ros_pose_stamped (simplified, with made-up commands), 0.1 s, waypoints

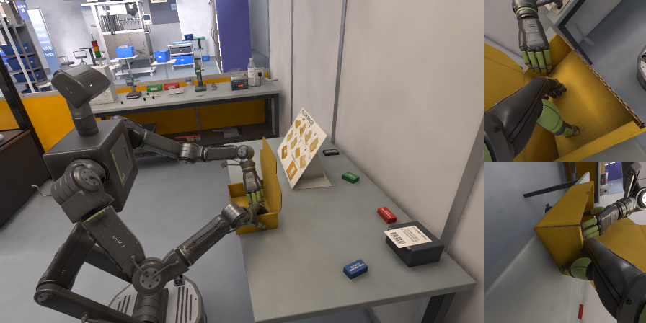R 574 -117 807, 63 0 -77, -1 100 0, 5, tips 13 50 124, 21 69 125, 4 70 125, -12 70 121, -28 70 109. L 557 60 798, 9 2 -100, 1 100 2, 81, tips 15 1 124, 22 -95 125, 4 -94 125, -12 -95 122, -27 -93 108. Base. Camera 442 -917 1530, 8 88 -47, 99 -13 -8
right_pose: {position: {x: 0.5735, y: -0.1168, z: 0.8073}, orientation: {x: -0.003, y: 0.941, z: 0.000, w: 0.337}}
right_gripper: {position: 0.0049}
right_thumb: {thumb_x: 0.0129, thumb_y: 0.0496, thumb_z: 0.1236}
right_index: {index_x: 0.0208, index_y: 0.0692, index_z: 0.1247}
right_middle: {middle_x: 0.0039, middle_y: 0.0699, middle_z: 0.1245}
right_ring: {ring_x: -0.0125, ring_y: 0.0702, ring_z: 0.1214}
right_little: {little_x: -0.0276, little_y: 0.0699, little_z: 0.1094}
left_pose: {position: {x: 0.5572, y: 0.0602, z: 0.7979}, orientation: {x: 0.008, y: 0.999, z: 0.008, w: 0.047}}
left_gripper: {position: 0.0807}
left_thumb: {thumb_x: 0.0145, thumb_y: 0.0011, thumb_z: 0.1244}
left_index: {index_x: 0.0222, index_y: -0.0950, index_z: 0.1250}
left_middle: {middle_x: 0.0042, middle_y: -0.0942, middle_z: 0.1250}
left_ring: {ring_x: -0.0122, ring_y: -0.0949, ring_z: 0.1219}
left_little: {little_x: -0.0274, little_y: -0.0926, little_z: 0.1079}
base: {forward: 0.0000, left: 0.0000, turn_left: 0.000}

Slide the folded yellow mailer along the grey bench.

right_pose: {position: {x: 0.5737, y: -0.1174, z: 0.8033}, orientation: {x: 0.000, y: 0.942, z: -0.008, w: 0.336}}
right_gripper: {position: 0.0000}
right_thumb: {thumb_x: 0.0155, thumb_y: 0.0632, thumb_z: 0.1182}
right_index: {index_x: 0.0211, index_y: 0.0619, index_z: 0.1235}
right_middle: {middle_x: 0.0040, middle_y: 0.0660, middle_z: 0.1232}
right_ring: {ring_x: -0.0124, ring_y: 0.0683, ring_z: 0.1210}
right_little: {little_x: -0.0272, little_y: 0.0692, little_z: 0.1094}
left_pose: {position: {x: 0.5575, y: 0.0637, z: 0.7940}, orientation: {x: 0.009, y: 0.999, z: 0.014, w: 0.045}}
left_gripper: {position: 0.0785}
left_thumb: {thumb_x: 0.0147, thumb_y: 0.0005, thumb_z: 0.1245}
left_index: {index_x: 0.0225, index_y: -0.0904, index_z: 0.1256}
left_middle: {middle_x: 0.0043, middle_y: -0.0943, middle_z: 0.1251}
left_ring: {ring_x: -0.0122, ring_y: -0.0951, ring_z: 0.1219}
left_little: {little_x: -0.0281, little_y: -0.0953, little_z: 0.1065}
base: {forward: 0.0038, left: 0.0236, turn_left: 0.000}
